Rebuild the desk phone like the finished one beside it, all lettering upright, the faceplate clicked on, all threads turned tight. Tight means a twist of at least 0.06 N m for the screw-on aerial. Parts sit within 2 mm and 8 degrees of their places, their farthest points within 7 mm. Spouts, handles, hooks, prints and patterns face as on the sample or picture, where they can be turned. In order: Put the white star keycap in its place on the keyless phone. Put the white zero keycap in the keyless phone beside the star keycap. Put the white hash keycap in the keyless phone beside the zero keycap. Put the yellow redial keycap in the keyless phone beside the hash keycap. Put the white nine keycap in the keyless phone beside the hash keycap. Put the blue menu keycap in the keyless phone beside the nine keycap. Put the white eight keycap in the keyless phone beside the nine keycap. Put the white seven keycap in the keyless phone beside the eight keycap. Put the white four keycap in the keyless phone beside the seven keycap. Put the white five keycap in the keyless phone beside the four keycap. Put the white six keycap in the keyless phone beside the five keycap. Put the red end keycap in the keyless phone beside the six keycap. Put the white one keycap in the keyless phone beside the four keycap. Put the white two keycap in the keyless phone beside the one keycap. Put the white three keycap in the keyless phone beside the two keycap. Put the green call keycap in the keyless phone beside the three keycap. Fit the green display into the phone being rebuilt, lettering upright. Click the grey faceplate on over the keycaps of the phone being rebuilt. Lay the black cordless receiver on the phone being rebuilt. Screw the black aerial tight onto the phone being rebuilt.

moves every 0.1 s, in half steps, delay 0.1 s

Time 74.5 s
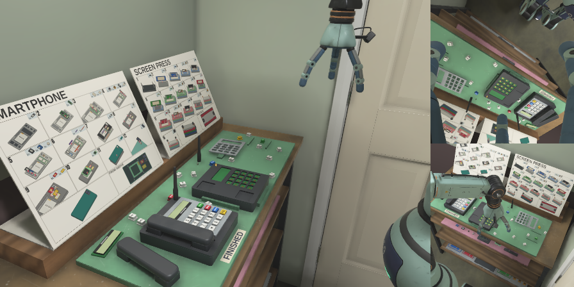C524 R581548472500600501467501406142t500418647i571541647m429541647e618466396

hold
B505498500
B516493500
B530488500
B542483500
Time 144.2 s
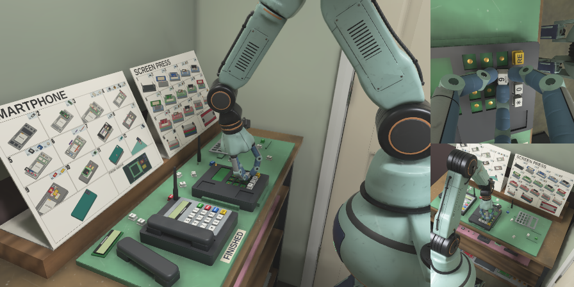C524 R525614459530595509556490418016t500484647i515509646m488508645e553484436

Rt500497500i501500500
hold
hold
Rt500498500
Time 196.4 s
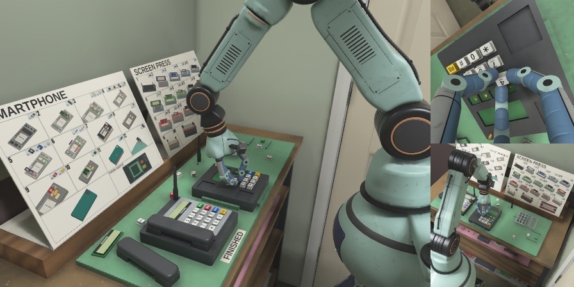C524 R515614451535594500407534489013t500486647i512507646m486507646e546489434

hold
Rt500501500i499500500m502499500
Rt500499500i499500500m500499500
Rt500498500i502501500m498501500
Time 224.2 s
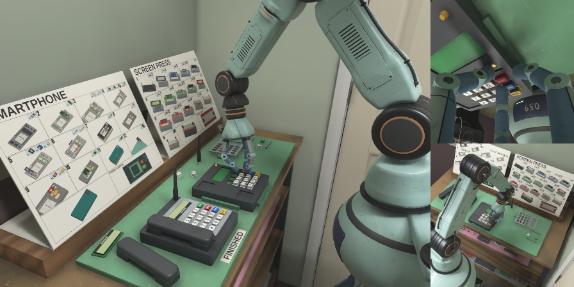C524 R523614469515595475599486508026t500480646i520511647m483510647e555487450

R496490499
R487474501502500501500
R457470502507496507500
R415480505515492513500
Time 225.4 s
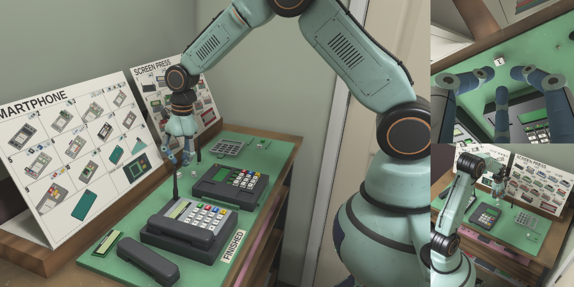C524 R475610472495600503598505520024t500480646i517510647m483510647e542495442

R497500501
hold
hold
R502514501
R502528501500502500500
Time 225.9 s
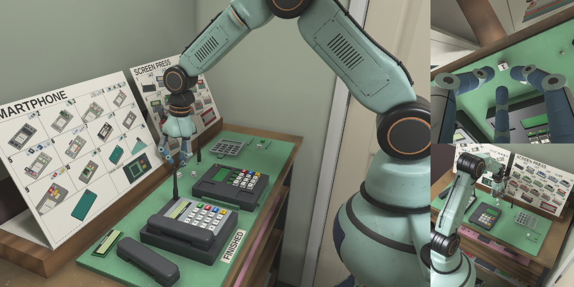C524 R474610472494600503598506520024t500480646i517510647m483510647e541496442

R500536500500504500500
R500538500
R500534500
R503524499
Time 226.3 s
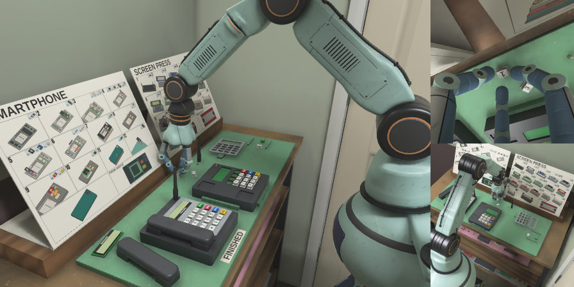C524 R474617472494600504598506519024t500480646i517510647m483510647e538499443

R501514498
R500504500
hold
hold
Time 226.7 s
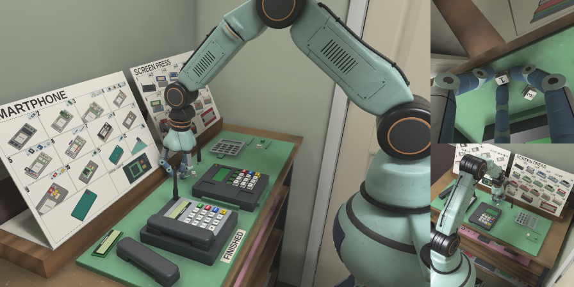C524 R474621472494600504598506519024t500480646i517510647m483510647e537501444

Rt500504501i495497500m505497500
hold
Rt500505500i495497499
Rt500506500i495497500m505497500
Rt500502499i499499499m501499499
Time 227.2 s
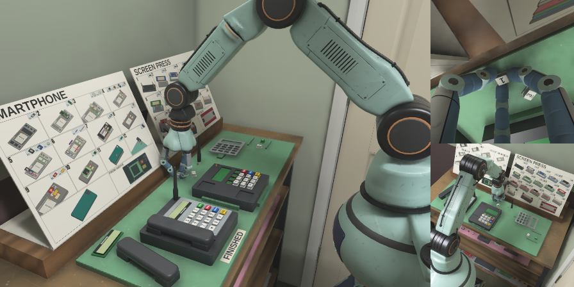C524 R474621472494600504598506519015t500484647i513508647m487507647e537501444

Rt500502499i497498498m504498498
Rt500502498
hold
hold
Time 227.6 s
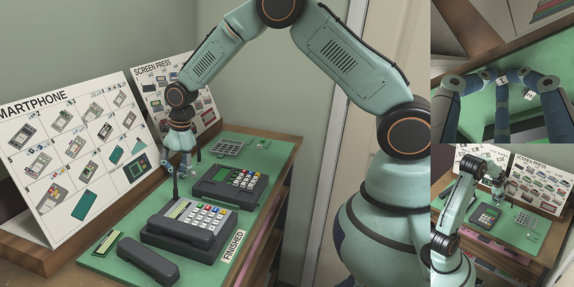C524 R474621472494600504598506519013t500485647i512507647m487507647e537501444

R500484500
R501468498500496500500
R512462493501472496500
R522466489501446491500
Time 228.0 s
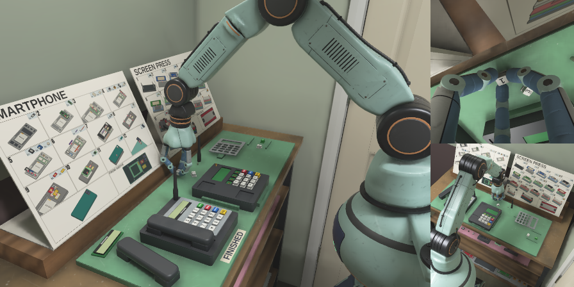C524 R474617472493600504598506520013t500485647i512507646m487507647e539499443

R529472486501430488500
R531480483499424487500
R531486483499420487500
R531486483497420486500
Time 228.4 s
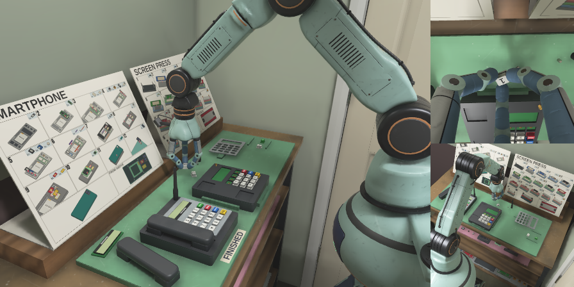C524 R481611469500600503577498564013t500485647i512507646m487507647e542494441

R533486484495420487500
R533490484493420486500
R533490484492420487500
R531492483489420488500
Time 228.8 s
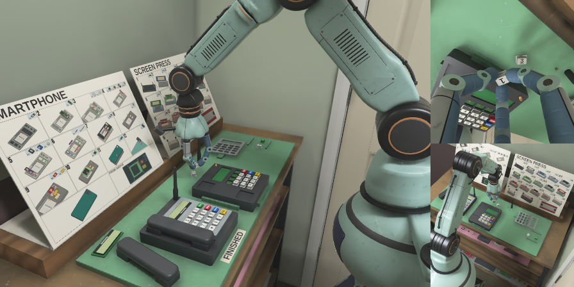C524 R488608465509600503526495596013t500485647i512507646m487507647e545491439

R531494483487420487500
R531494483486420485500
R533496484485422487500
R533498484482422488500i497500499m504497498
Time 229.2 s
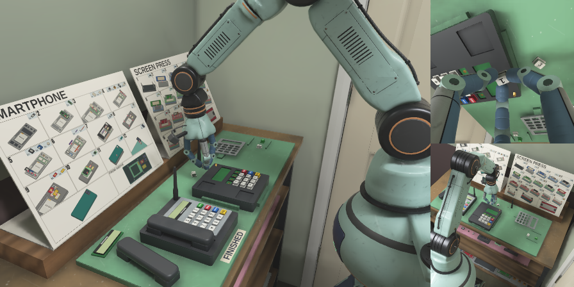C524 R496607461518598502465504594013t500485647i512507646m487507647e546489437

R532500485480422486500
R533502484480422486500
R531502483477422487500
R531502483475424488500
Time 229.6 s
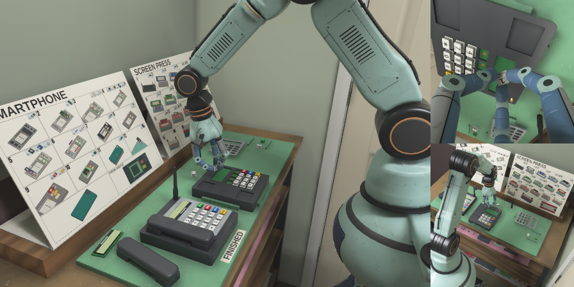C524 R503607458526597502420521557013t500485647i512508646m487507647e547488436

R531504483473426489500
R529506486475430490500
R518518491483454493500
R508526496492480494500
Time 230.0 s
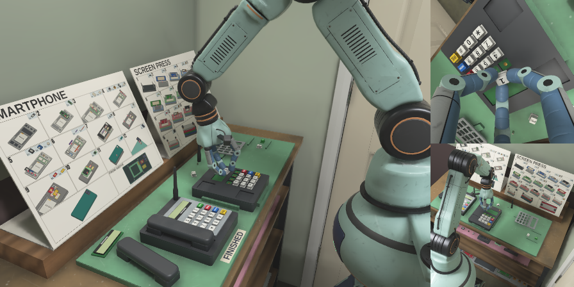C524 R510607454534594501406534501013t500485647i512508646m487507647e547488435

R503518499497494498500
R500506500
hold
hold
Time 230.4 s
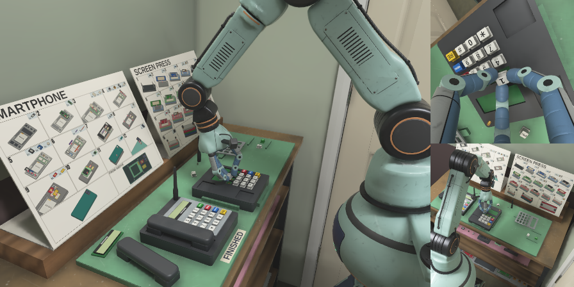C524 R511611454536593500407536491013t500485647i512508646m487507647e545490435

R501506498501492498500
R502512497499484497500
R502512497
R501508498i498498499
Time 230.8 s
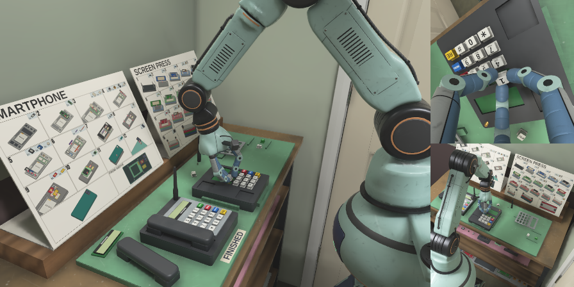C524 R511612453537593503408537485013t500485647i512508646m487507647e544490435

R497506498
R494502498
R494502498
hold
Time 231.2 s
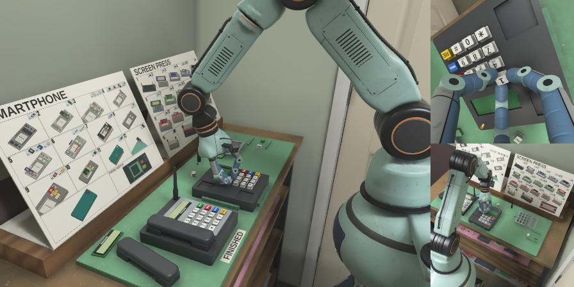C524 R511613453537593503408537484013t500485647i512507646m488506647e543491435

hold
Rt500502500i499500500m503499499
Rt500501500m501500500
Rt500499500i501501500m499501500
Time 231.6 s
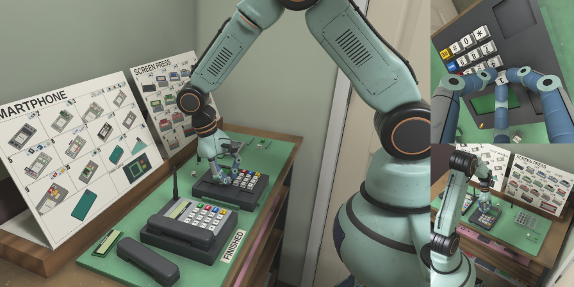C524 R511614453537593503408537484013t500484647i512507646m488506646e543491435

Rt500497499i503502500m497502500
Rt500496499i504502500m496503500
Rm496502500
Rt500499500i503502500
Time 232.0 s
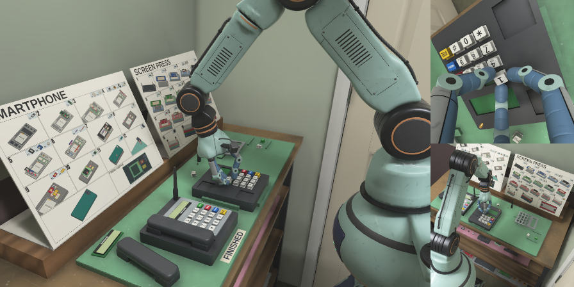C524 R511614453537593503408537484017t500481647i514508646m486507646e543491435

Rm497502501
Ri502502500m497502501
hold
Ri502502501
Rm497502502
hold
R500500500m497503502
R501486506500498500500i501501501
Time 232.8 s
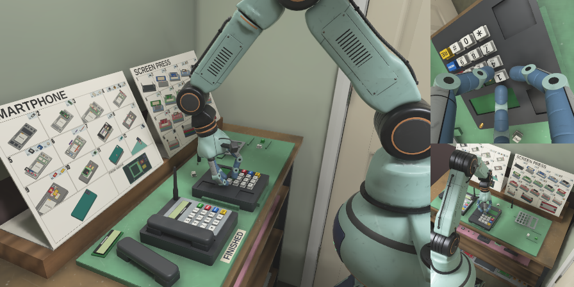C524 R511613453537593503408537484022t500480647i517510646m484508646e543491435

R508474517499496502500
R524476550497492508500i500499500m499501500
R539484585494486513500i499499500m501500499
R548490603493484514500
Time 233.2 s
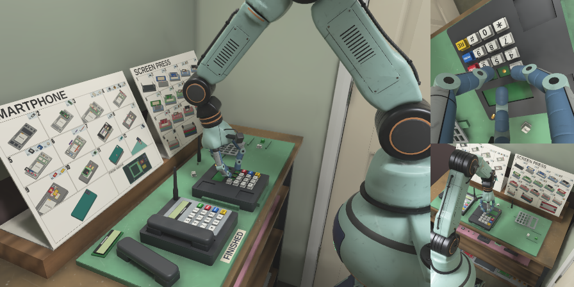C524 R514609460533594503408533479025t500480647i518510647m481510647e547488436

R550494604494482515500
R549496606497482515500
R549498606497482515500
R549500606497482515500
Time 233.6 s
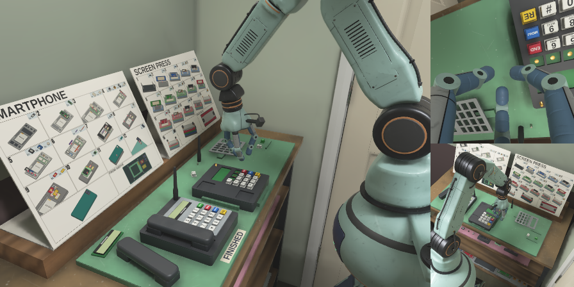C524 R525608484521598502408521466024t500480647i517510647m482510647e557484445

R549500606497482515500
R547502605497482515500
R549504606498482513500
R547506605500482514500
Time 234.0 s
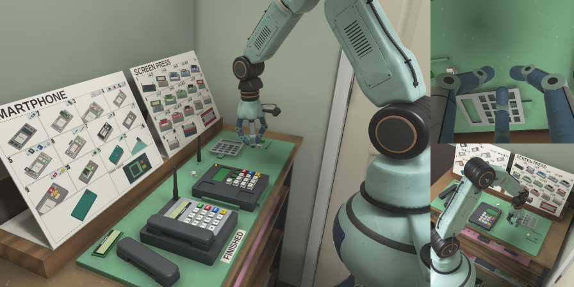C524 R535608507510600500412509453024t500480647i517510647m482510646e564485455

R544506598500482514500
R534508574500486510500
R520510545501492506500
R508506520502496504500
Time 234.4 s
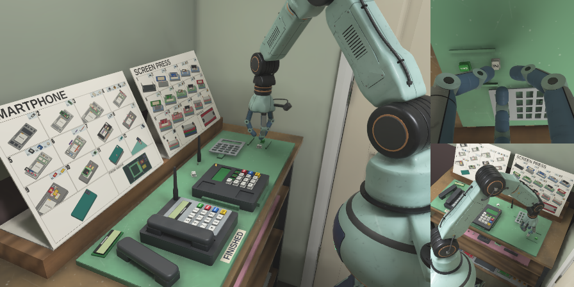C524 R543610526501600500418501443024t500480647i517510647m482510646e569489467

hold
hold
hold
hold
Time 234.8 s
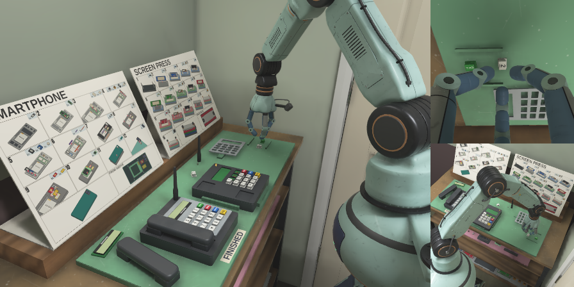C524 R544610527500600501418500442024t500480647i517510647m482510646e570490468

hold
R500512500500498500500
R500526500
R500536500500498500500
R500540500500496500500
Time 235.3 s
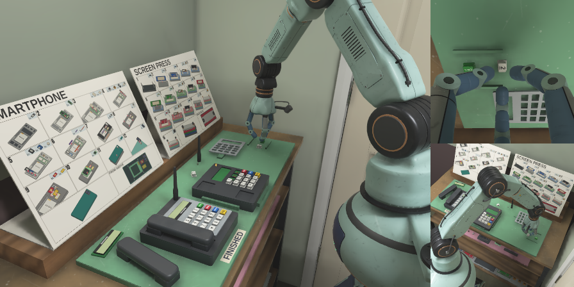C524 R544613527500600501419500441024t500480647i517510647m482510646e569491469

R500534500
R500524500
R500512500
hold
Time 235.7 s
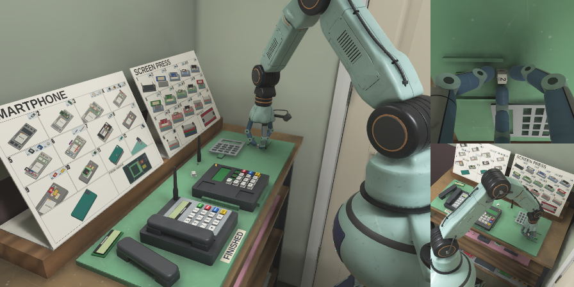C524 R544620527500600501420500440024t500480647i517510647m482510646e567495473

hold
hold
Rt500505500i495497500m504498500
hold
Rt500505500i495497500m504498500
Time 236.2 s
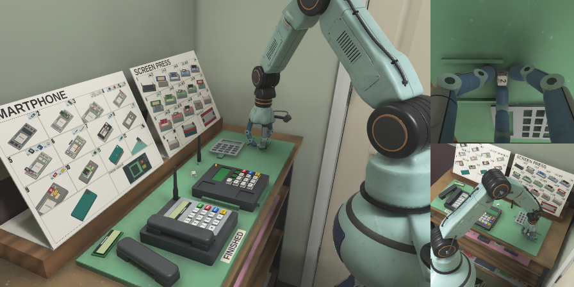C524 R544621527500600501420500440020t500482647i515509647m484509647e567495473

Rt500505500i495497500m504498500
Rt500501500i499499499m504497500
Rt500503498i496498497m503498498
hold
Rm502499498
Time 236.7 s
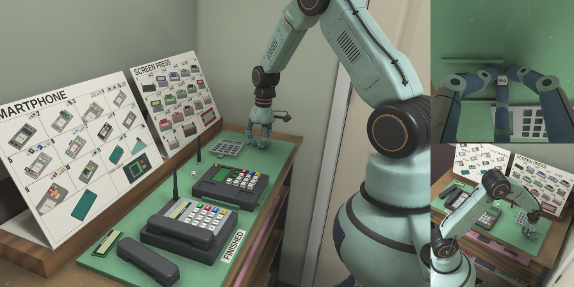C524 R544621527500600501420500440014t500485647i513507647m487507647e567495473

Rt500502499
hold
hold
R500482500
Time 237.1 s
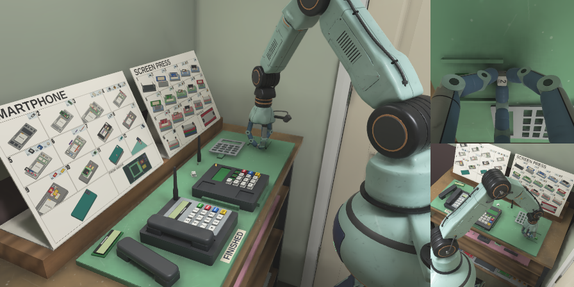C524 R544621527500600501420500440014t500485646i512507646m486508646e567495473

R496464495498504499500
R484458467498522496500
R471462436495542494500i497497499
R465470420493552493500
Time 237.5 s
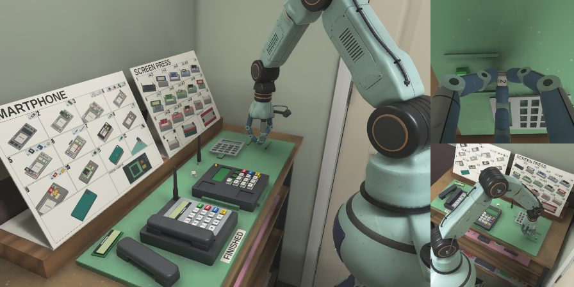C524 R543615524501600500416501446014t500485646i512507646m486508646e568491469

R463478416492556490500
R462482414492558490500
R460484413492558490500
R460486413493558488500
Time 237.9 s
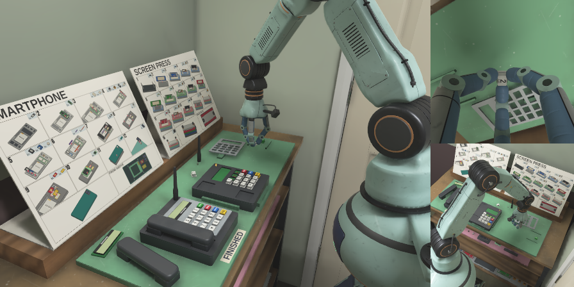C524 R535609506506600494401505485014t500485646i512507647m487508646e565486459

R460490413495558487500
R461494415495558487500
R461496415496558485500
R462498414497558483500
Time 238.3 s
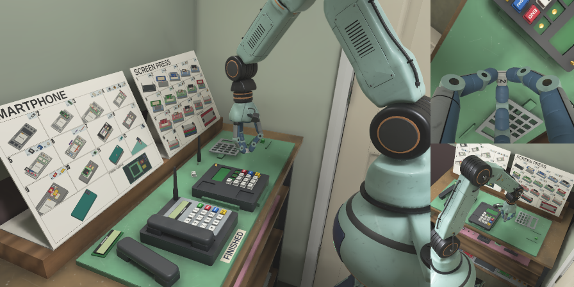C524 R526607486511599487405514528014t500485646i512507647m487508646e561484451

R460502413497558483500
R460504413498556482500
R464508422500552483500
R476518447499536487500
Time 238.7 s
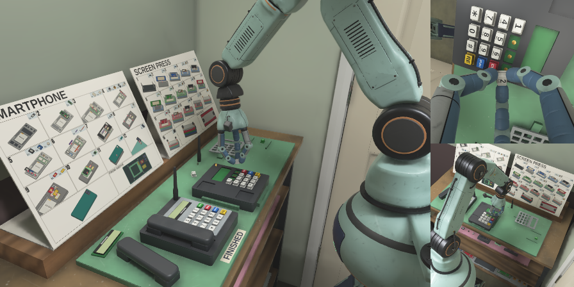C524 R518607467517597480428526565014t500485646i512507647m487508646e556485445

R488528475499518494500
R496520492
R498506499499502502500
R500500500
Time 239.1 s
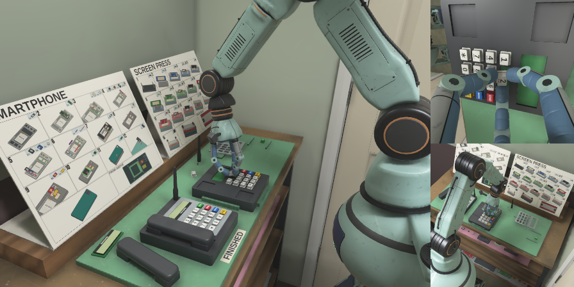C524 R514611459518596477442530576014t500485646i512507647m487508646e552487444

hold
hold
R501506498500496500500
R502510497502494501500
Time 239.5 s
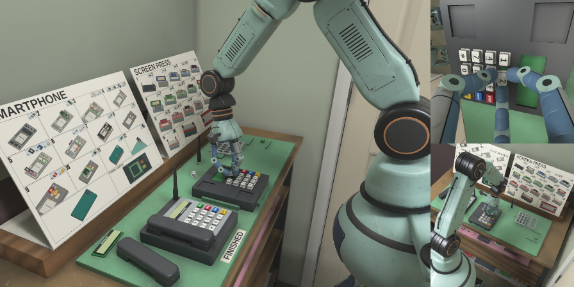C524 R514611459518596476442529576014t500485646i512507647m487508646e552487444

R499510497
R500508500
R499506504
R497502508
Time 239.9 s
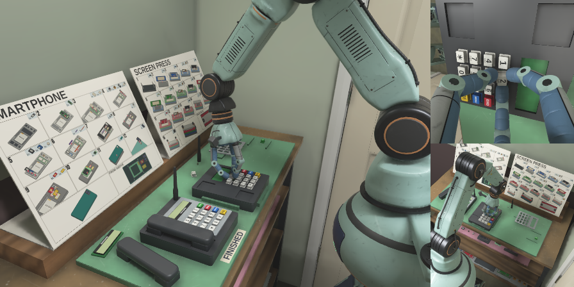C524 R514614459518596478440529575014t500485646i513507647m487508646e551488444

R497502505
R498502503
R499502502
hold
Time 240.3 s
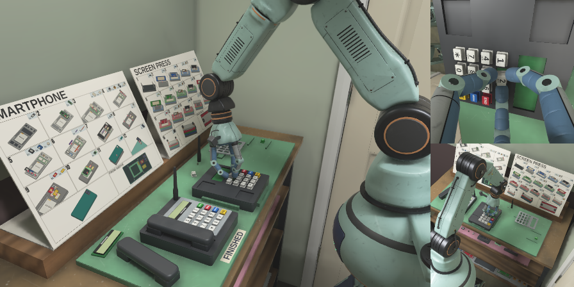C524 R514614460518596477440529575014t500485647i512506647m487507646e551489445

hold
Rt500502500i499499500m501500500
Rt500501500i499500500m500500501
Rt500498500i502501500m498501500
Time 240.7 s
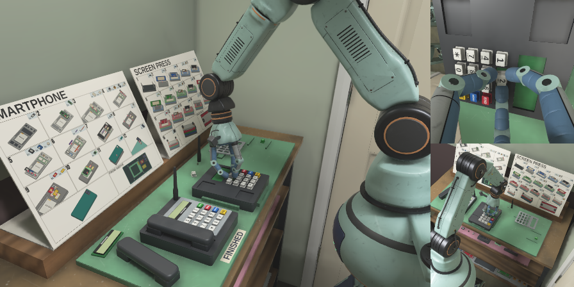C524 R514614460518596478440529575014t500484647i512506647m486507646e551489445

Rt500496499i504502500m496502500
hold
Rm498501500
Ri503502501
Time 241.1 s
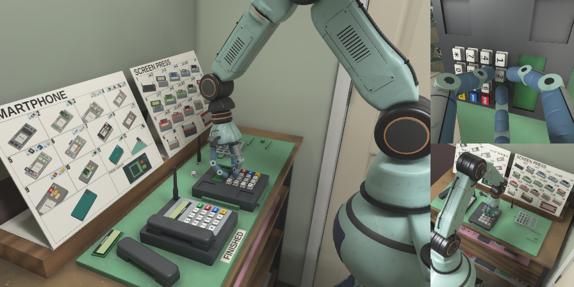C524 R514614460518596478440529575020t500480646i514506646m483509646e550489445

Ri503503501
Ri503503501
Ri503503501
Ri503503501
Ri503503502
Ri503503502
R499494502499498502500
R496480502
R479476510503488507500
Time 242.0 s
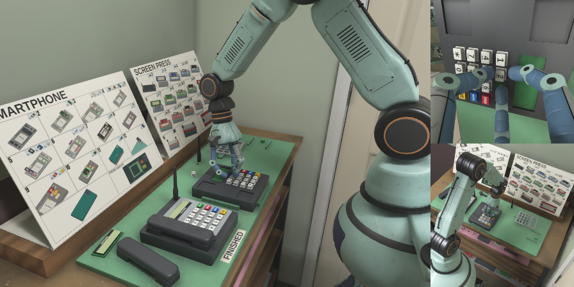C524 R514613460518596477440529574023t500480646i517509647m483509646e551488445

R454484522509470516500i500500499
R435496531511458520500i499500499m500501500
R426502534513454521500
R428502535514454519500
